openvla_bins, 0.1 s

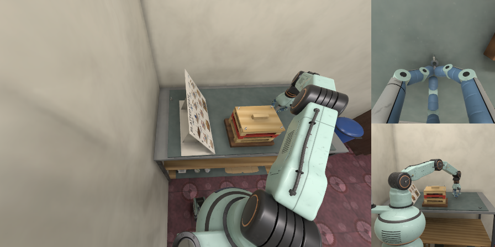R 593 -83 876, 0 54 84, -96 -25 16, 7, tips 0 -6 144, 7 7 142, -17 10 146. Base. Camera 737, 0 -54 -84

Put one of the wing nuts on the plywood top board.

124 123 118 128 123 117 0 128 128 128 128 128 128 128 128 128 128 128 128
